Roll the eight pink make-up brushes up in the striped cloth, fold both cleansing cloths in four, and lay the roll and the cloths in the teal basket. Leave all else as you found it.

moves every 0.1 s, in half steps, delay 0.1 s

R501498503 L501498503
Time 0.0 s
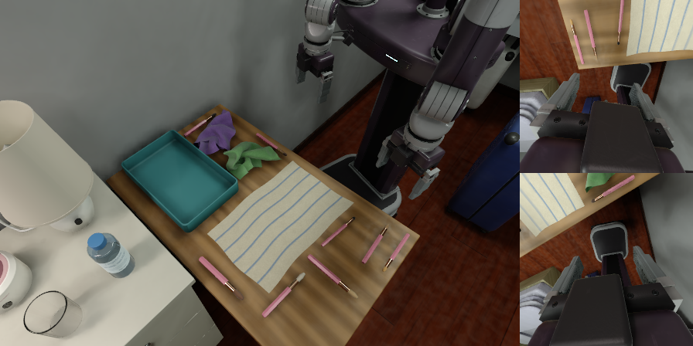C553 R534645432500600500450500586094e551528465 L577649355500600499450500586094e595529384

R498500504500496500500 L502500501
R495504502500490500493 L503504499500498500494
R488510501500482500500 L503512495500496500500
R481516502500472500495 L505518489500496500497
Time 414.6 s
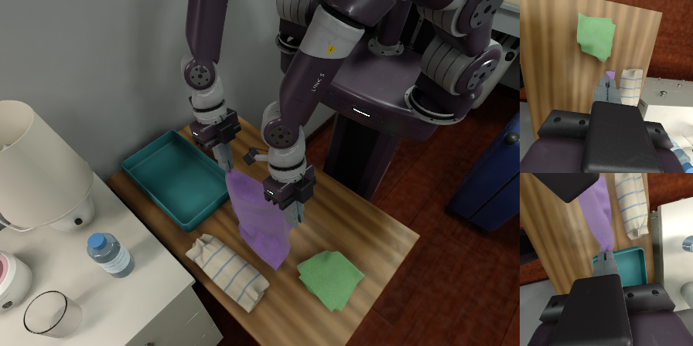C553 R479645364513596474428491431002e493529406 L518649329513596474427492432005e543534361

R529524532496500504500e502504496 L529528530496500504500
R530526533496500504500e501506498 L529526530496500504500
R530526533496500504500 L529526530496500504500
R530524533496500503500 L529524530496500503500
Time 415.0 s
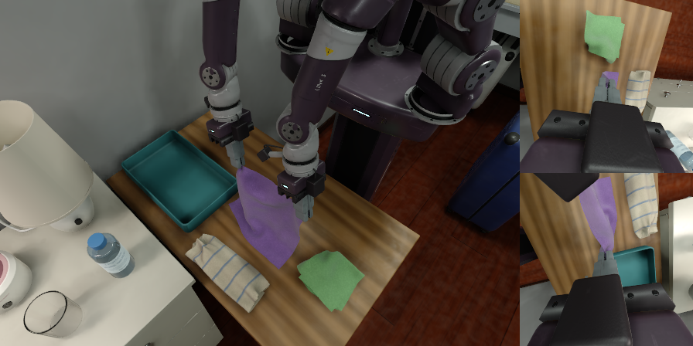C553 R486651371510595471428486432002e493530405 L524656337510595471428487432005e543536364

R530524533496500503500 L531526531496500503500
R532526534 L533524532
R533526537 L532524534500500500500
R535524538504500497500 L532524534503500499500
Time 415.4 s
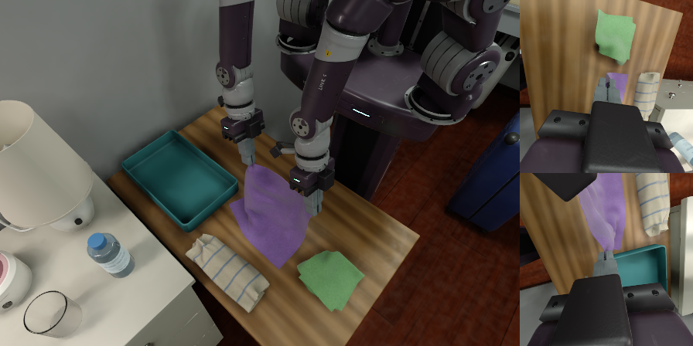C553 R492656377509595469428484432002e499536412 L530661343510595469428485432005e546540368

R535524538 L533524532504500497500
R534524535504498497500 L533522532
R532522534 L532522534503500499500
R526516529503500499500 L525516526503500499500
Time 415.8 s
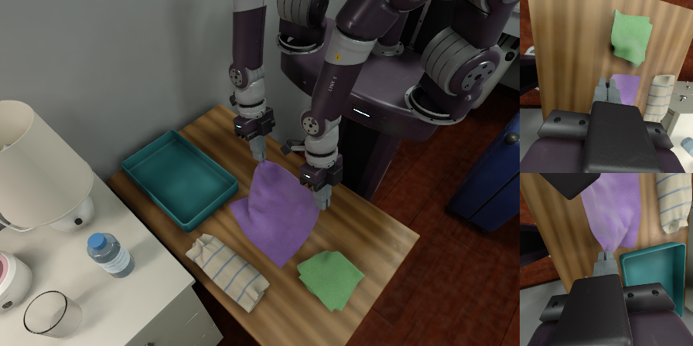C553 R498662384511595471429487431002e503540417 L537666350511595471428487432005e551545373

R517510520 L518510518
R509506509 L509506509
hold
hold
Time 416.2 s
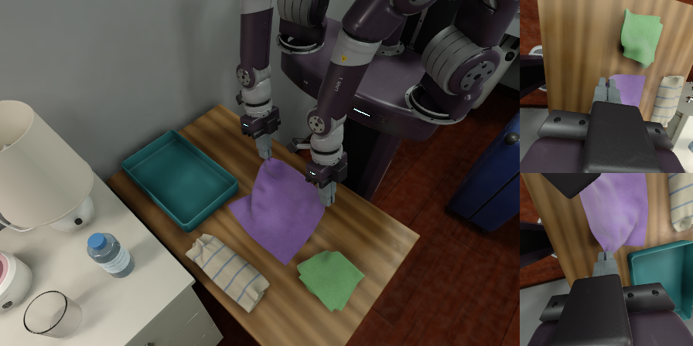C553 R501663387511595472428488431002e505542419 L539668352511595472428488432005e553546374

hold
L502498501
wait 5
L500498500
hold
hold
hold
R496500496502500496500 L496502496504500497500
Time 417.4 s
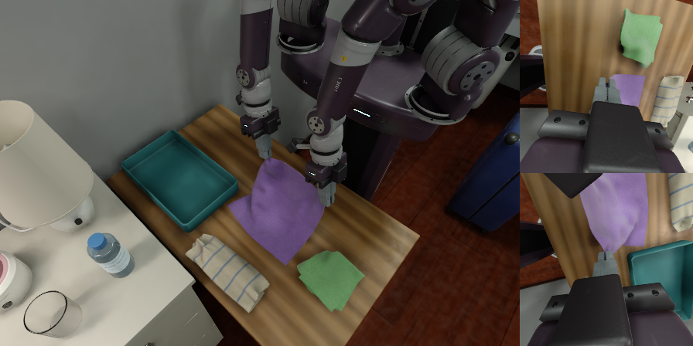C553 R501663387511595472428488431002e505542419 L539667352511595472428488432005e553546374

R490504488505500494500 L489504490505498494500e487508487
R481510479511500492500e479502476 L481508479509496491500e479514476
R476514472513500488500 L478512473513496488500
R472516470513500487500 L474514471514498489500
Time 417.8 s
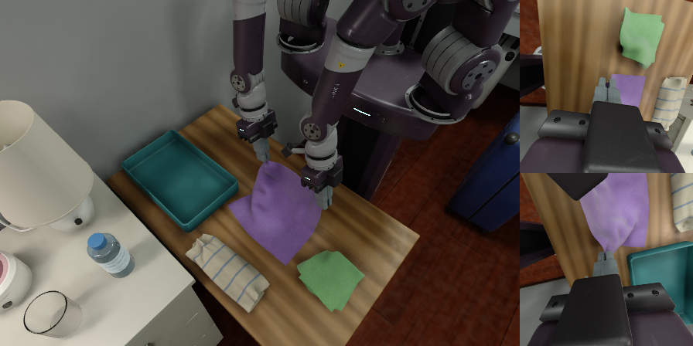C553 R498665384516596477428495431002e499544411 L536669349517596477429496430005e547549369

R472520470514502485500 L473516473514498489500
R474524471513502488500 L473520473513498491500
R475524474512500490500 L474522476513498493500
R477524475512500490500 L476522477513500493500
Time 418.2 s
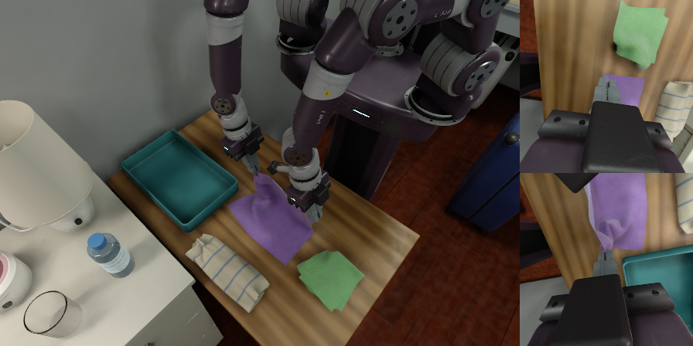C553 R491670377526596487428510432002e488549400 L530673343525596488430509429005e540555360

R477524475511500492500 L477522475513500493500
R475526474509500491500 L477522475512500495500
R477528475509500491500 L477524475512500495500
R479530476510500494500 L478526478512500495500
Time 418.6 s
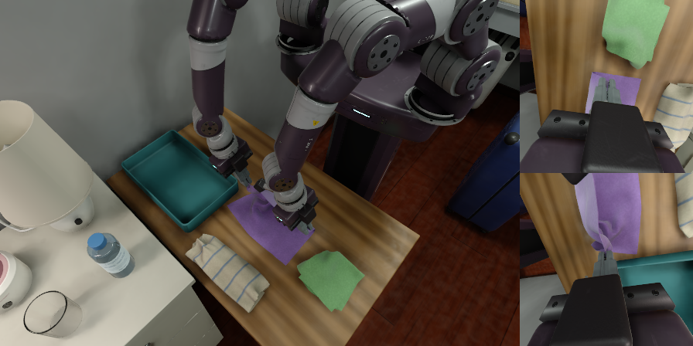C553 R486675371533594495429521433002e482558393 L524678337530595497431520430005e535563353

R478532478510500494500 L478528478512500495500
R479532478510500494500 L478530478511500496500
R479534478509500496500 L479530478511498496500
R480536481508500497500 L481532479510498498500
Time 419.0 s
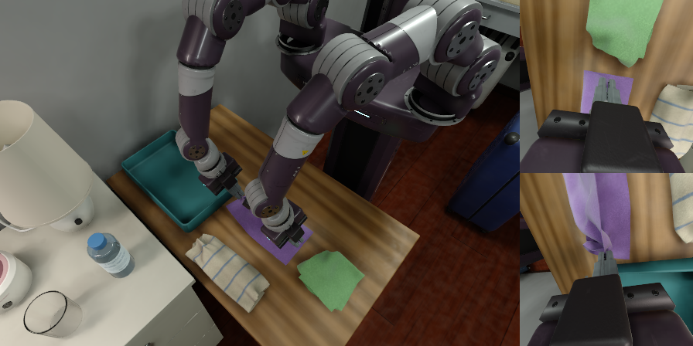C553 R481683366538592502431530435002e479570389 L519685332535594505433529432005e532574348

R484536483506500496500 L484534483509498500500
R490530488505500498500 L488526487507498499500
R495520493 L493518492504500500500e492528485
R497508496502500501500 L497508496502500501500
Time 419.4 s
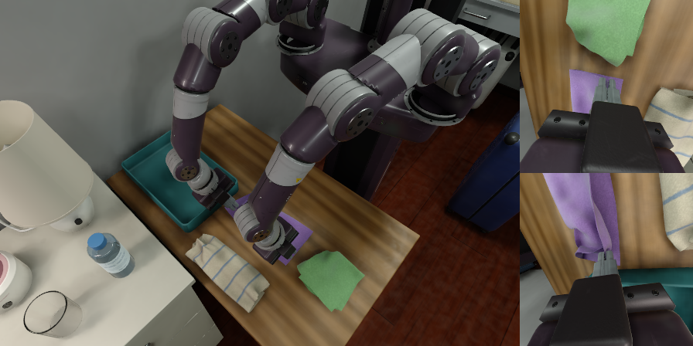C553 R478690363540591507431535436002e477579387 L516692328536592512434535433005e530583344

hold
hold
Re489498490
hold
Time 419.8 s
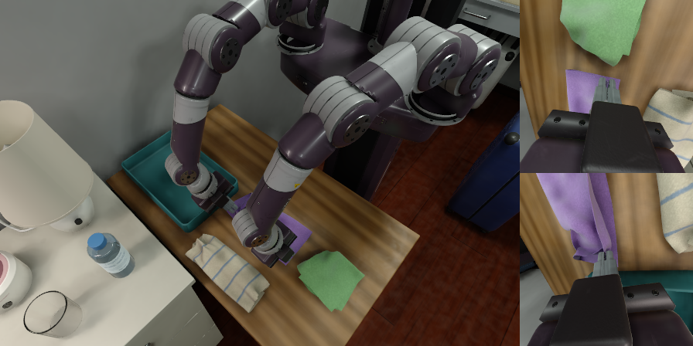C553 R477691362540591508431535437002e477580387 L515692328536593513434535433005e530584344

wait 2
R504498502500500500520
hold
R502498501
hold
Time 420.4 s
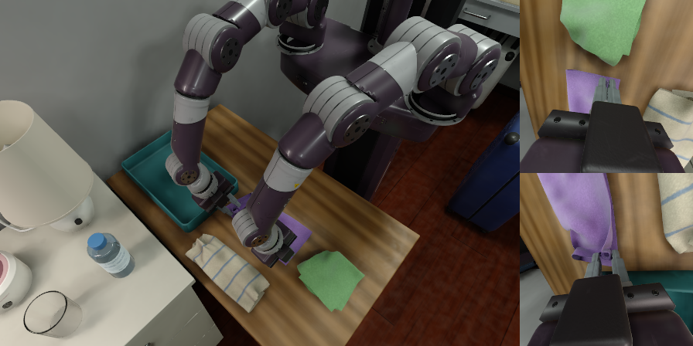C553 R477691362540591508431535437022e477580387 L515692328536593512434535433005e530584344

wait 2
R501498503500500500492
R499496502499498502500
R497494501500498504509
R494486499499496511500
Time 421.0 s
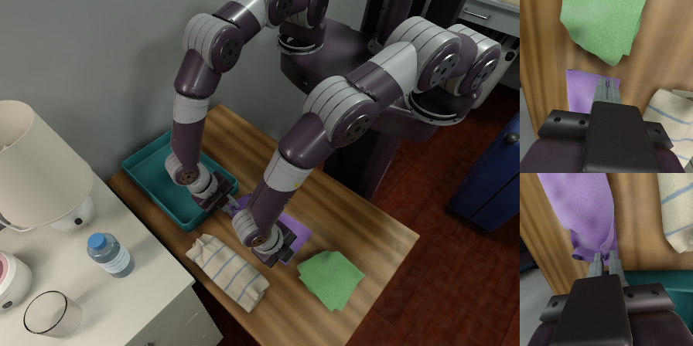C553 R477690362539592508431535436014e477579387 L515692328536593512434535433005e530584344

R492478498496496516500
R494474499497496519500
R493472501497496519500
R493470501497498519500
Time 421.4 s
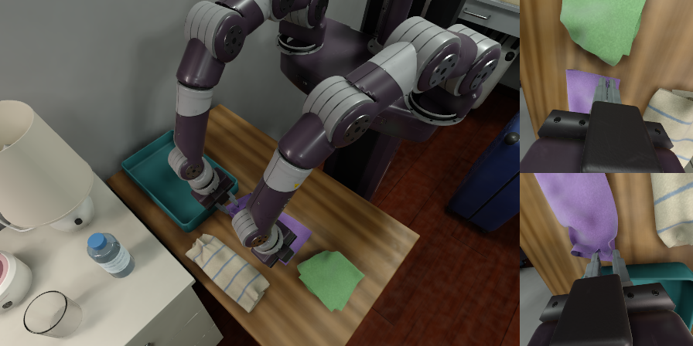C553 R475686362528596507430525434024e481571387 L515692328536593513434535433005e530584344

R494470499497498519500
R494476499497498514500
R496484500498498508500
R499492502500498504500
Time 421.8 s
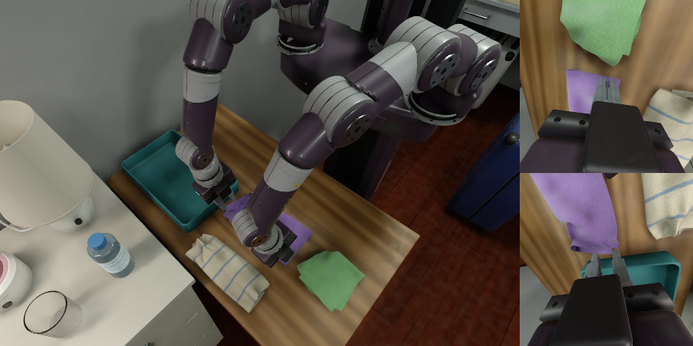C553 R473681362516599505428515432024e484564387 L515692328536593513434535433005e530584344

hold
hold
hold
R504498500502506501500
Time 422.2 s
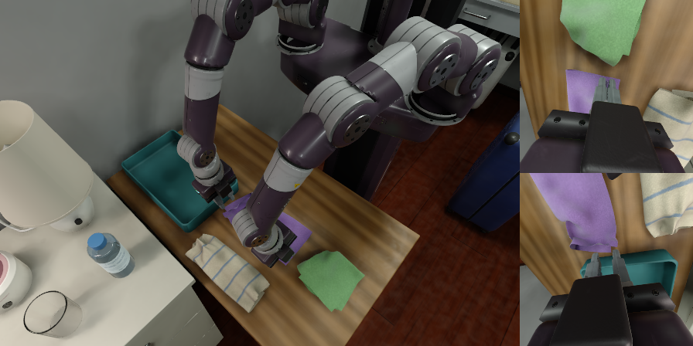C553 R473681362515599505428515432024e484564387 L515692328536593512434535433005e530584344

R507498499501514503497
R512498499502522505500
R516498499502530505497
R517498497501532507500
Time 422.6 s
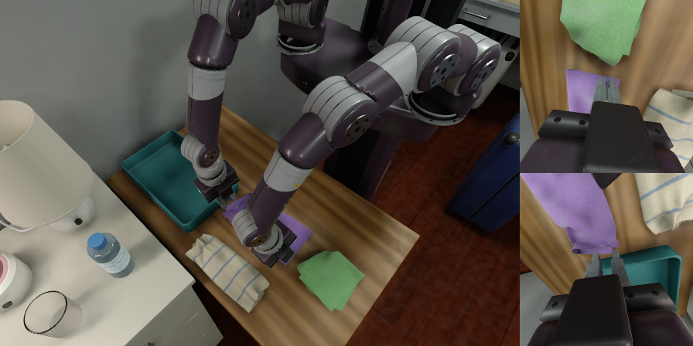C553 R475681361513599505418513444018e486563387 L515692328536593512434535433005e530584344

R517498497503534508500
R519498498504534506500
R517498497502534505495
R516498499501532507500
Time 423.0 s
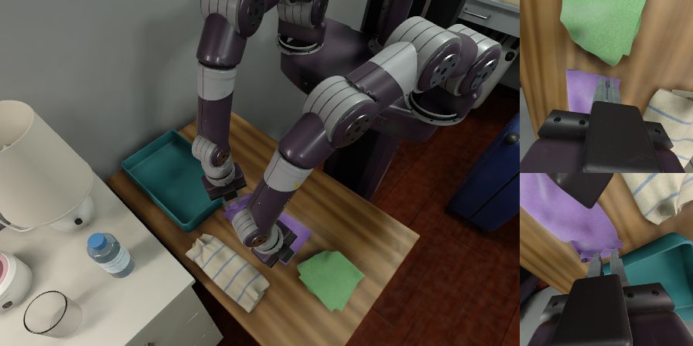C553 R479681360509600504406510467013e489561385 L515692328536593513434535433005e530584344

R518498500503532508500
R519498498504534506500
R517498497502534505496
R516500499502532505500
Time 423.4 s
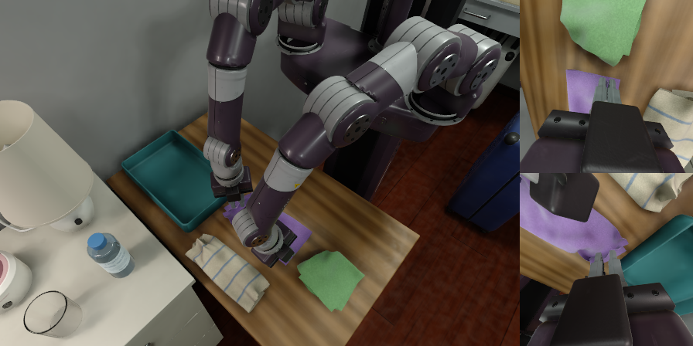C553 R483681360504600504400505495008e493560384 L515692328536593513434535433005e530584344

R518502500500532504500
R516504499498534504500
R516504499499534502500
R517506502499534502500
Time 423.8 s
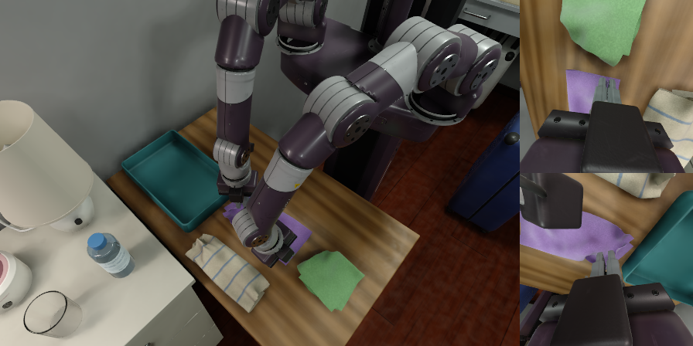C553 R486682359503600503401503517008e496560383 L515692328536593512434535433005e530584344

R517506502499534502503
R516504499499534502503
R516504499499534502495
R517504502499534502500
